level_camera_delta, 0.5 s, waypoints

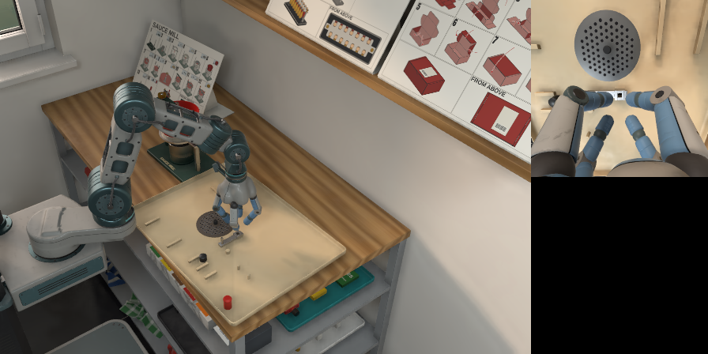R -74 1187 1275, 0 100 1, 99 0 -12, 34, tips 0 -26 157, 26 0 157, 0 26 157, -26 0 157. Base. Camera 1263, 0 63 78, 100 -1 0

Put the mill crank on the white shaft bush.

R500524503499499500508t500496500i504500500m500504500r496500500
